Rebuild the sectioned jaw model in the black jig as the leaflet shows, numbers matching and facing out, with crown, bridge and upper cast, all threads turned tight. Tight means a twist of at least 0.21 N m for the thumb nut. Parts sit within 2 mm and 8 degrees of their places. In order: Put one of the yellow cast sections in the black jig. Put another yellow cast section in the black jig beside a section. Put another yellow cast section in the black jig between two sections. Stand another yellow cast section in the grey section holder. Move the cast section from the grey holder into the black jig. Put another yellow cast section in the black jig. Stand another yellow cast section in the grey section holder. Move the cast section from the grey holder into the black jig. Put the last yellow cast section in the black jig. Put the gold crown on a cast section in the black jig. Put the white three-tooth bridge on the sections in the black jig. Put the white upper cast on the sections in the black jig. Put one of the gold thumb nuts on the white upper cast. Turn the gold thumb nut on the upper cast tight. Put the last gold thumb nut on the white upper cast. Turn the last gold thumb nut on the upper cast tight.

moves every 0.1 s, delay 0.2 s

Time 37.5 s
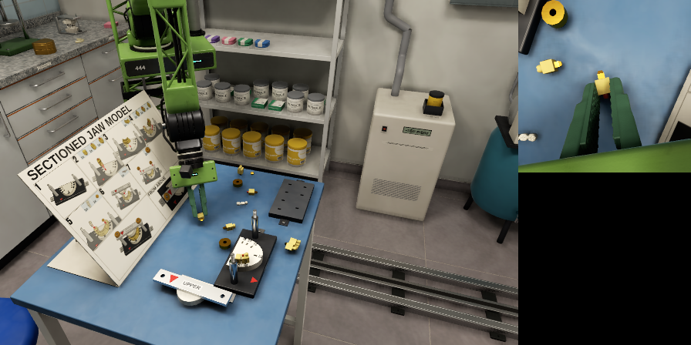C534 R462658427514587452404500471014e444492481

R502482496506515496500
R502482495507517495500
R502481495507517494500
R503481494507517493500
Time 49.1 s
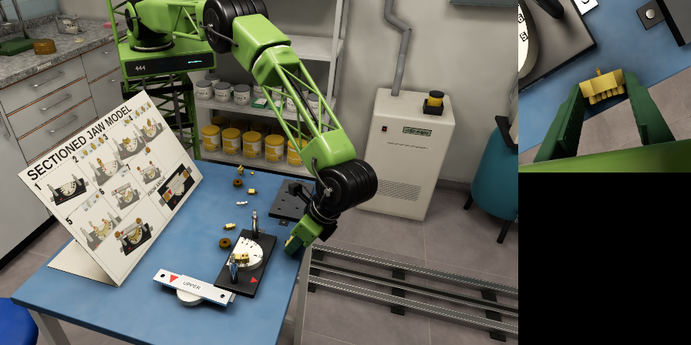C534 R518660407465591523555500583045e485550478

R500484506494498487500
R501487507493498484500
R501490508492498483500
R500491510492497483500
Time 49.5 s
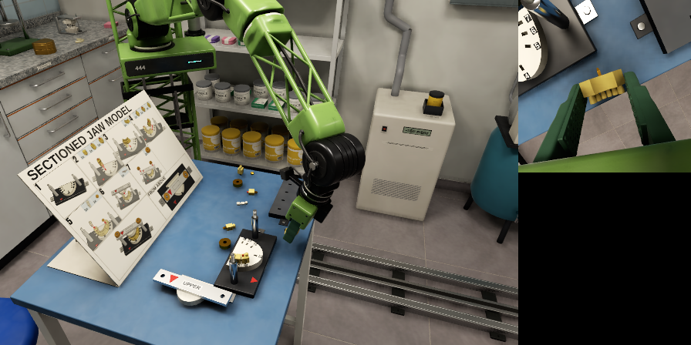C534 R518652409478596516553498585044e481532481

R499491512492497483500
R499492513492497483500
R499495513493498483500
R499495513493498483500
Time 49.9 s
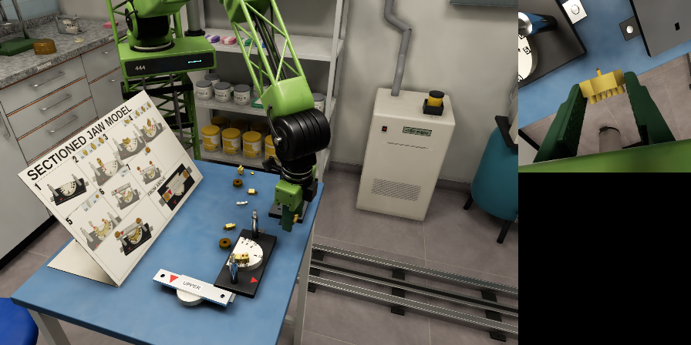C534 R518649413502600504549496587044e474511485

R498497510493498485500
R498497510494498487500
R499498509495498489500
R499499508496498490500
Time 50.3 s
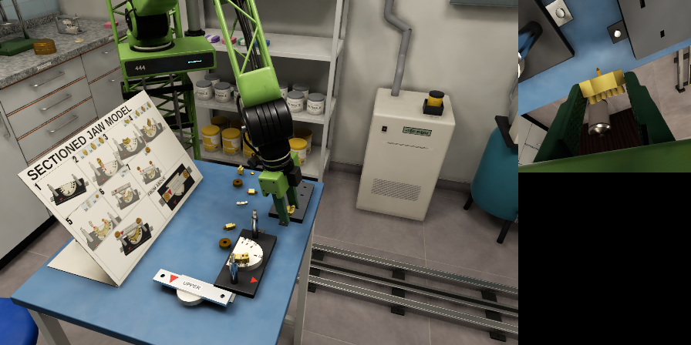C534 R517647419524597494545494589044e467498488

R499499508496498491500
R499499507496499492500
R499499507496499492500
R499499507497499492500
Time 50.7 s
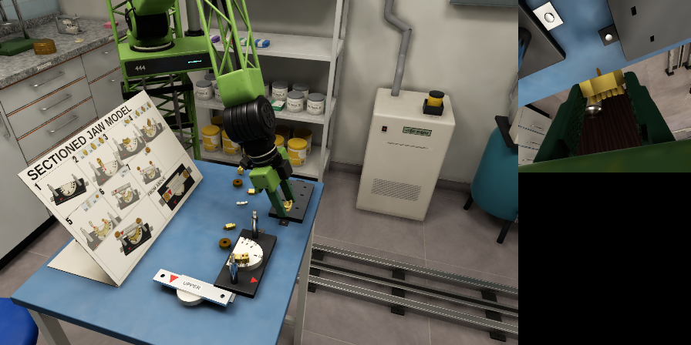C534 R517647422538592488542494591044e463494488

R499499507497499492500
R500499507496498491500
R500499507495498490500
R499499509495498488500
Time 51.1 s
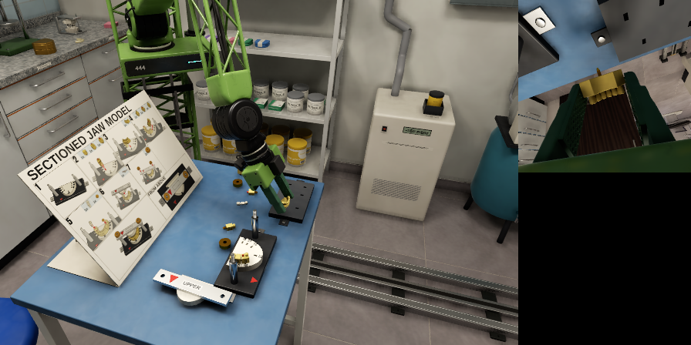C534 R516646425548586484540494591044e460492488

R498498511494498486500
R498500512493497484500
R497501514492497483500
R497503514492497483500
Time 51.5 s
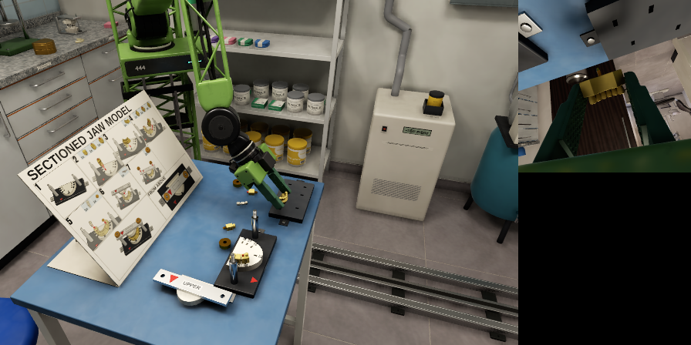C534 R516646429564574479536495593044e456492486

R498503511492498483500
R499505509492498484500
R499507508493498486500
R499510507495498489500
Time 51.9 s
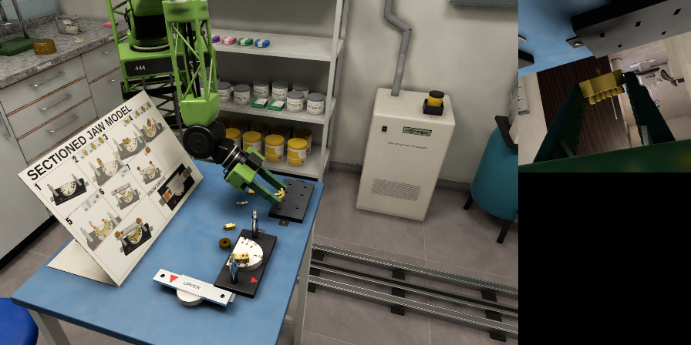C534 R515647435580554474533498595044e453499480

R499515505
R500514502
R500507501
hold
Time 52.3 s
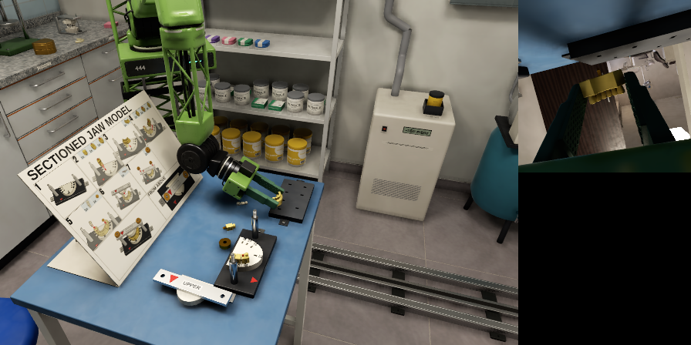C534 R514652437586542472531500595044e452510474

hold
hold
R501502500
R501505500
R501506500
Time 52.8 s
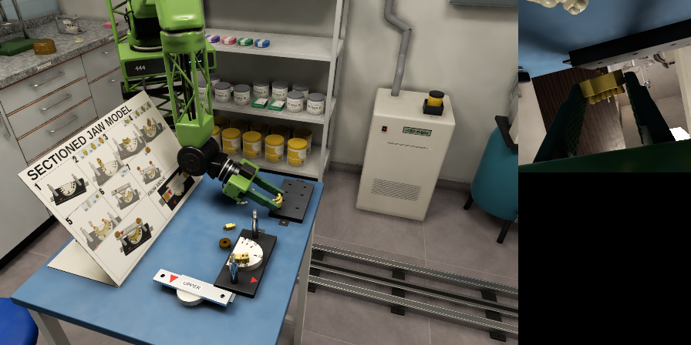C534 R514653437586542472530500595044e452512474

R500505500
R500505500
hold
hold
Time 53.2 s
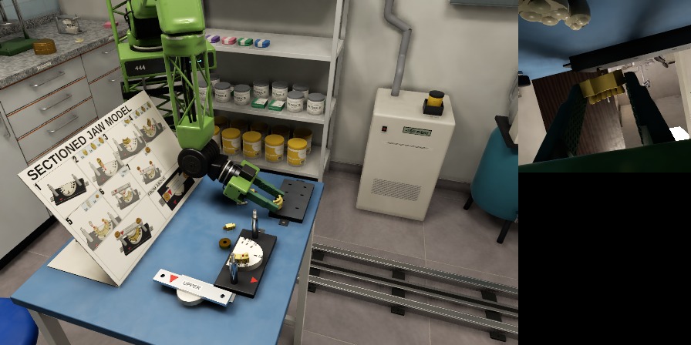C534 R514654437587542472530500595044e452514473

R501500500
R501495500
R501494500
hold
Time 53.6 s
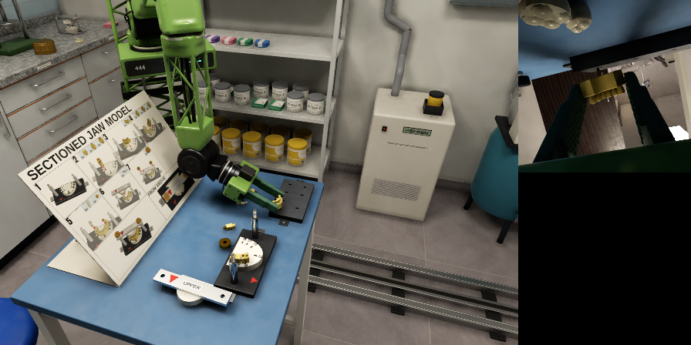C534 R514654437587542472530500595044e452514473

hold
hold
R499502500
R499504500
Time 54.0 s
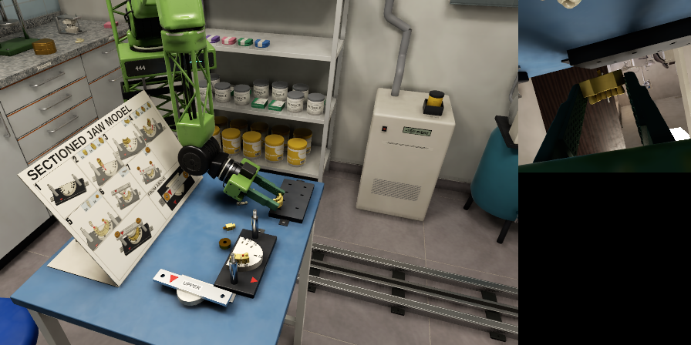C534 R515653437586542472530500595044e452512474

R499504500
R499503501
R500502501
hold
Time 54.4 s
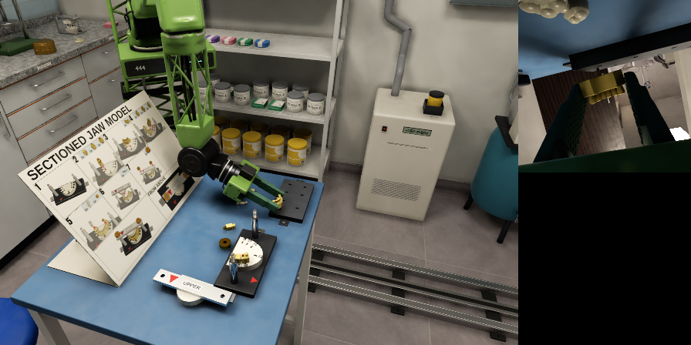C534 R514654437586542472530500595044e452513473

R500501500
R500501499
hold
hold
R500503500
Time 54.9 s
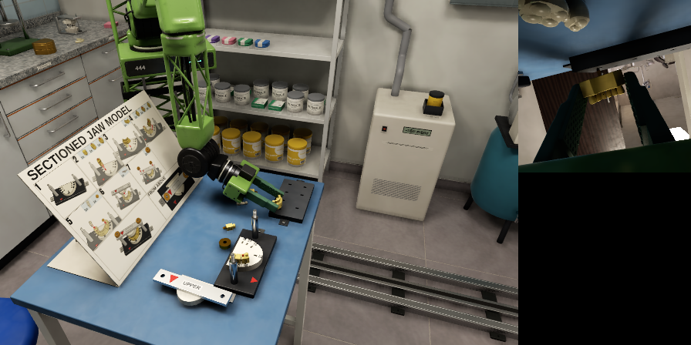C534 R514654438586542472530500595044e452513473

R500504500
R500505500
hold
hold
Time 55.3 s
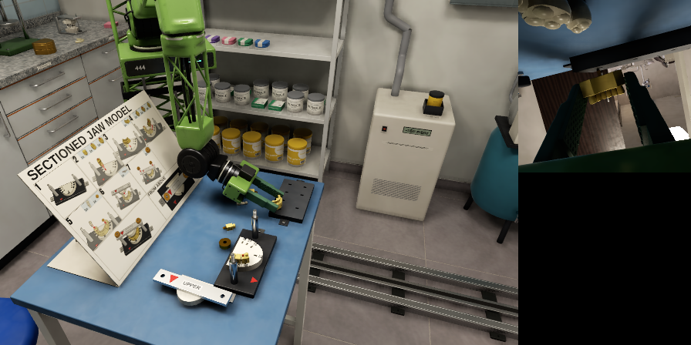C534 R514654437587541472530500595044e452514473

R501499500
R501495500
R501494500
hold
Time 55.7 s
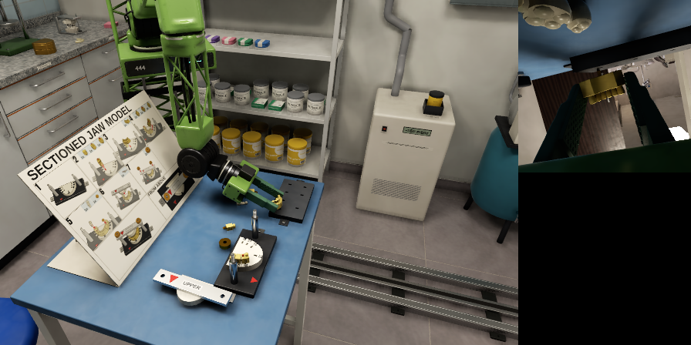C534 R514654437586542472530500595044e452514473

hold
hold
R500501500
R500503500500500499500
R500505500
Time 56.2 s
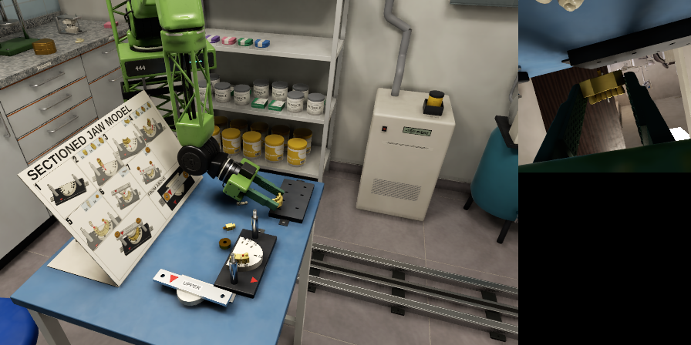C534 R514653438586542472530500595044e452512474

R500504500
R499502501
hold
hold
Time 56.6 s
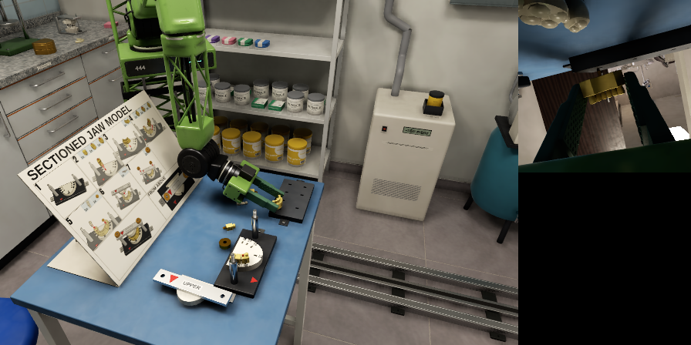C534 R514654437587542472530500595044e452514473

R499501499
hold
R499501498
R500501498
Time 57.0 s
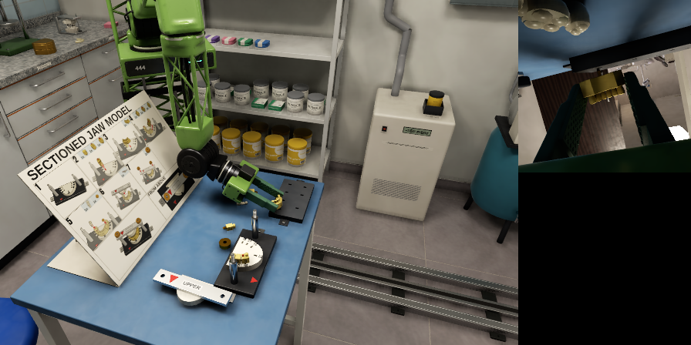C534 R514654438587541472530500595044e452514473

R501501498
R502501499
R503501499
R502501500
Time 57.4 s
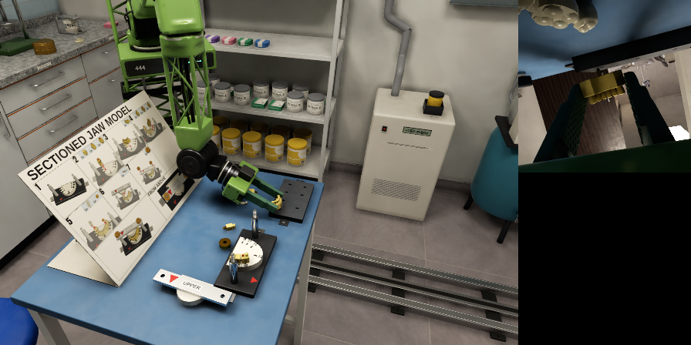C534 R514654437587541472530500595044e452514473

R502501501
R501501502
R501501502
R500501501
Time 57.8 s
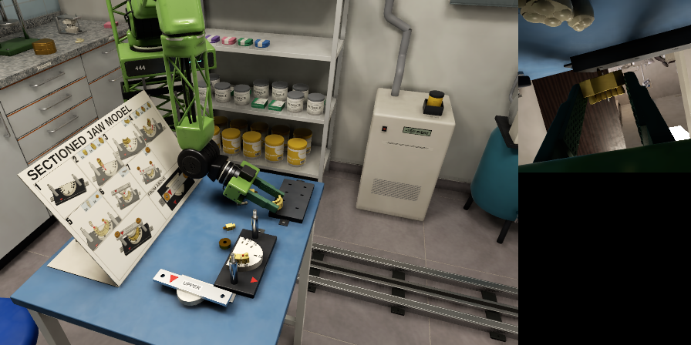C534 R515654437587541472531500595044e452514473

R499501500
R499502500
R499504500
hold
hold
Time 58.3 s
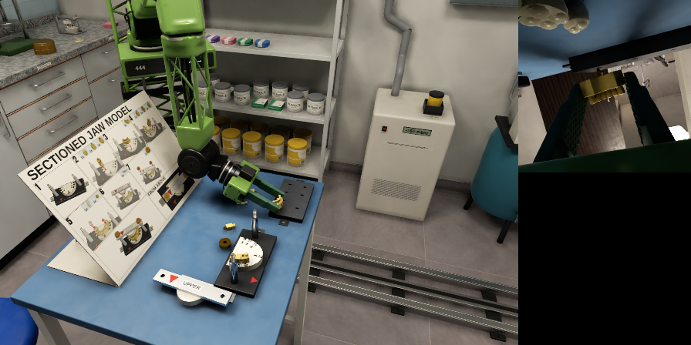C534 R514654437587541472530500595044e452514473

R500499500
R500494499
R500493500
R500497500500500501465
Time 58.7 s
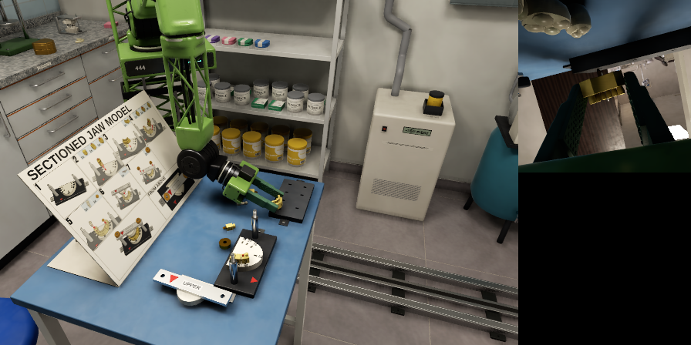C534 R514654438587541472530500595044e452514473

hold
R500500500500500500500
hold
R500500500
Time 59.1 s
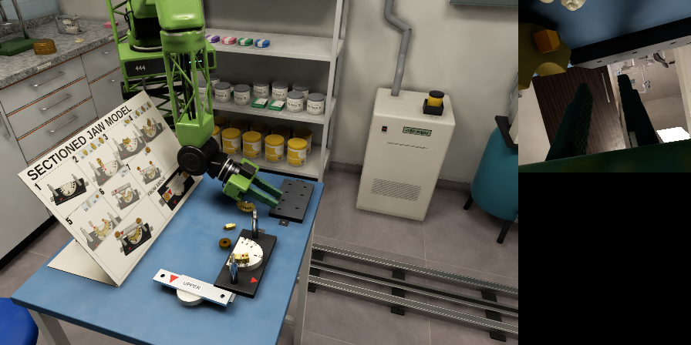C534 R514653437586542472530500595025e452512474

hold
hold
R500492500
R500483500
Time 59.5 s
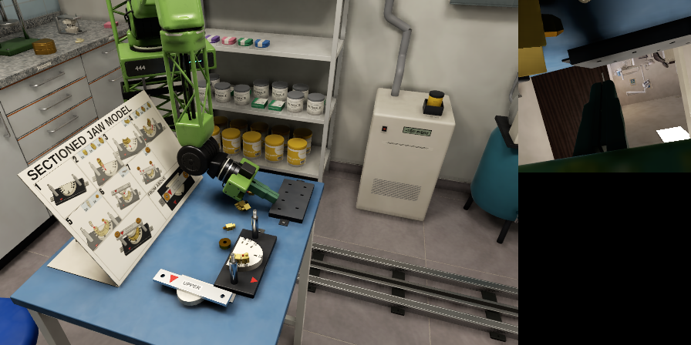C534 R514652437586542472530500595000e452512474

R499480500496497499500
R499485500491494498510
R499489500487491497507
R500489501485490497505
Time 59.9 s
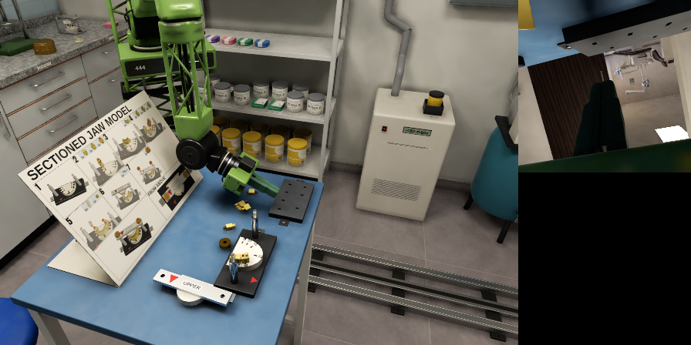C534 R514647438587541473529502596000e451507475

R499488501484489497500
R498487501485489496505
R498487502485489496500
R499488502485490496503
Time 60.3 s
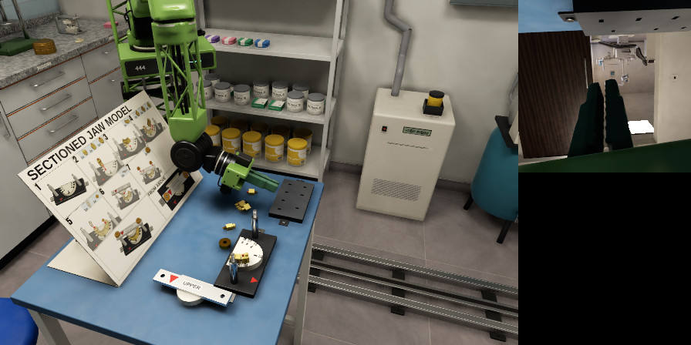C534 R514642438592532478516522596006e448508474

R499487502485490497500
R498487501485489497500
R498487502484489496500
R498489502484489496505
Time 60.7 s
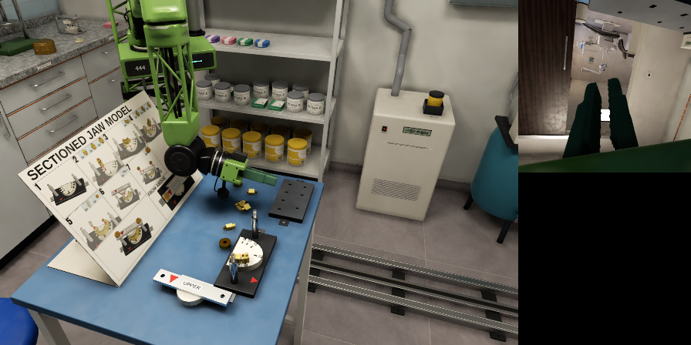C534 R513636439596524486503542591011e444509472

R498489502485489496500
R497489502485490497500
R497490502485490497500
R496491502485489496504
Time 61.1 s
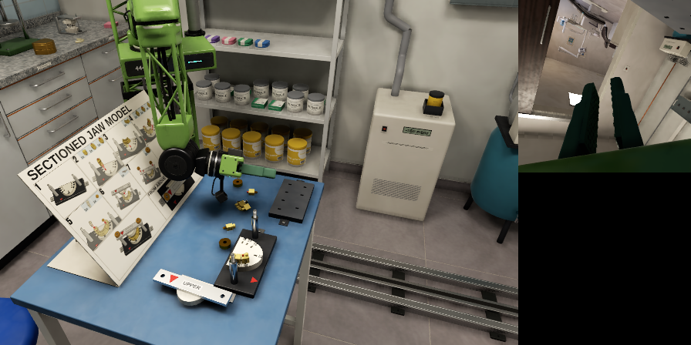C534 R512631440599517497492562578016e441509471

R496492502485489496500
R496493502485489497500
R496492503485489497500
R494493502485490496505
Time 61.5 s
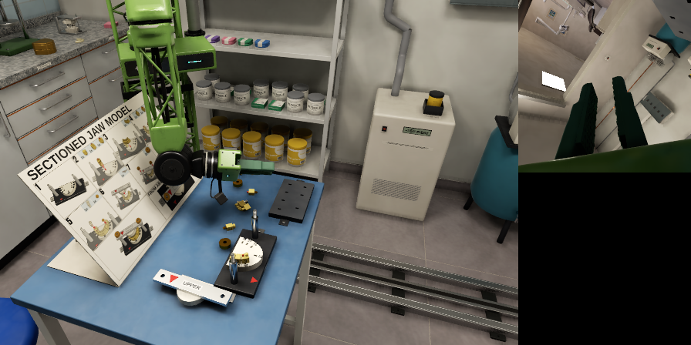C534 R511627440599512509484579560020e438510470

R493494502485490496500
R493494502485489497500
R492495502485489497500
R491496501484489497504
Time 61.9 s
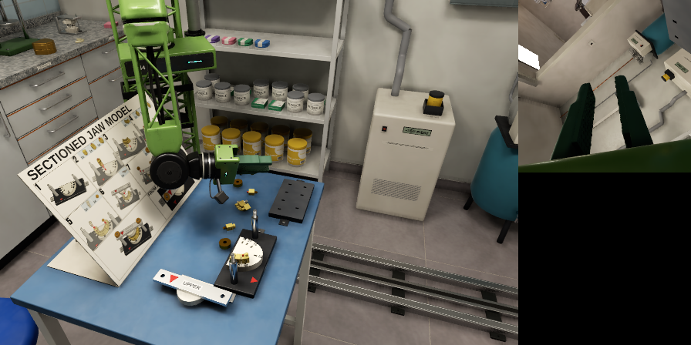C534 R508624441597511522481591537025e435510469

R490497501485490496500
R490498501485490496500
R489501502485489497500
R489501502485489497505
